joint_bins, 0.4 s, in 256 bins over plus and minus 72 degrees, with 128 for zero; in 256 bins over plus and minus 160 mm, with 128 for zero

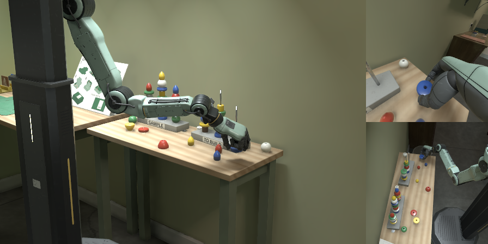R joints 69 19 78 24 -58 4, 416 -552 62, 41 15 -90, 34 -94 0, 29, tips 20 22 149, 20 87 150, 8 52 83, -13 48 74. Torso joints 677. Camera -1238 -1545 738, 76 59 -28, 61 -79 0

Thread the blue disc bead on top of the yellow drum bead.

120 122 157 119 109 145 30 128 127 129 128 128 128 128 128 125 128 129 125 128
